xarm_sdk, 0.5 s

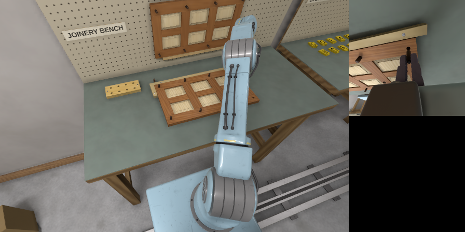R 643 -384 67, -1 0 -100, 0 -100 0, 8. Base. Camera 10 162 633, 56 -19 -80, -31 -95 0
arm.set_servo_cartesian([642.9, -383.8, 66.9, -179.8, 0.3, 0.1])
arm.set_gripper_position(94)
base.move(0.0, 0.0, 0.0)

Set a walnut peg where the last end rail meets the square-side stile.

arm.set_servo_cartesian([641.1, -382.7, 40.0, -179.3, 0.1, 0.0])
arm.set_gripper_position(1)
base.move(0.0, 0.1, 0.0)
